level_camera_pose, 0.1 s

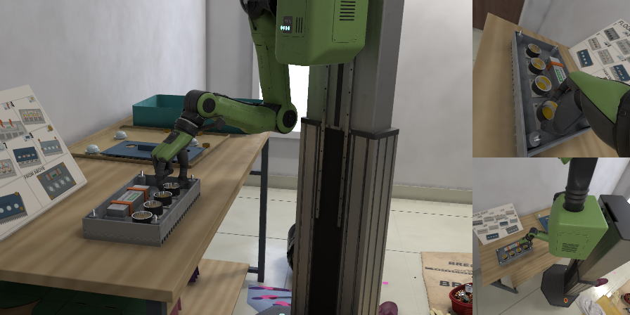R -156 422 1160, 0 100 0, -75 0 -67, 24, tips 15 20 125, 15 73 125, 7 45 63, -11 43 55. Base. Camera 461, 0 28 96, 100 -2 0
R461605540500600500425500433024t500500500i500500500m500500500r500500500 B500500500

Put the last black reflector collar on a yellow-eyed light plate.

R461606540500600500426500433029t500496500i500504500
